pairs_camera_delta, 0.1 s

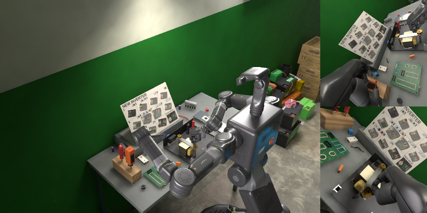R 216 232 1858, 1 81 59, -85 -31 43, 0, tips 9 55 115, 18 50 122, 7 45 63, -10 43 56, -22 42 51. L -77 234 1586, 1 82 57, 6 57 -82, 20, tips 17 -22 107, 17 -72 108, 6 -43 74, -10 -40 66, -21 -39 59. Base. Camera 1375, -1 -82 -57

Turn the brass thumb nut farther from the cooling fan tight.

R: position x=+4 y=+5 z=-7 rotation rx=-0.5 ry=-0.5 rz=-0.8 thumb thumb_x=+9 thumb_y=+17 thumb_z=-12 index index_x=+8 index_y=-32 index_z=-21 middle middle_x=+0 middle_y=-1 middle_z=+1 ring ring_x=+0 ring_y=+0 ring_z=+0 little little_x=+1 little_y=-1 little_z=+1 | L: position x=+0 y=+0 z=-1 rotation rx=+0.1 ry=+0.0 rz=+0.0 grip=+1 thumb thumb_x=+0 thumb_y=+0 thumb_z=+0 index index_x=+0 index_y=+0 index_z=+0 middle middle_x=+0 middle_y=-1 middle_z=+0 ring ring_x=+0 ring_y=+0 ring_z=-1 little little_x=+0 little_y=+0 little_z=+0 | base forward=+0 left=+0 turn_left=+0.0
